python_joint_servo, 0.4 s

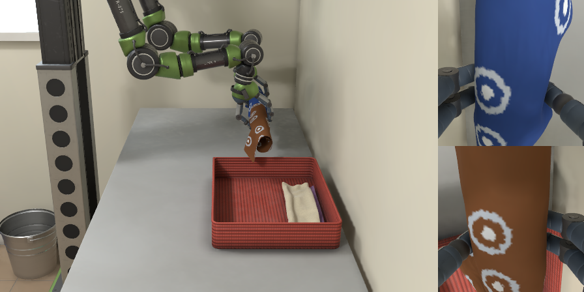R joints -8 12 88 2 -113 8, 569 -154 983, 44 1 -90, 90 1 44, 51, tips 0 -34 145, 12 35 147, -12 34 146. L joints -9 15 81 3 -112 11, 575 146 966, 39 0 -92, -92 -1 -39, 53, tips 0 34 145, 12 -36 147, -12 -36 147. Torso joints 815. Base. Camera 448 -1903 1587, -1 93 -37, 100 1 0
right.servo_j([-0.146, 0.201, 1.532, 0.035, -1.972, 0.142])
right.gripper.move(0.051)
right.move_thumb(0.000, -0.034, 0.145)
right.move_index(0.012, 0.035, 0.147)
right.move_middle(-0.012, 0.034, 0.146)
left.servo_j([-0.158, 0.257, 1.414, 0.056, -1.963, 0.186])
left.gripper.move(0.053)
left.move_thumb(0.000, 0.034, 0.145)
left.move_index(0.012, -0.036, 0.147)
left.move_middle(-0.012, -0.036, 0.147)
torso.move(0.815)
base.move(0.000, 0.000, 0.000)

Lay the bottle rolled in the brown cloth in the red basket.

right.servo_j([-0.147, 0.200, 1.537, 0.034, -1.974, 0.143])
right.gripper.move(0.036)
right.move_thumb(0.000, -0.013, 0.139)
right.move_index(0.012, 0.017, 0.142)
right.move_middle(-0.012, 0.017, 0.142)
left.servo_j([-0.158, 0.255, 1.419, 0.057, -1.965, 0.186])
left.gripper.move(0.038)
left.move_thumb(0.000, 0.013, 0.139)
left.move_index(0.012, -0.017, 0.143)
left.move_middle(-0.012, -0.017, 0.143)
base.move(0.001, -0.004, -0.002)
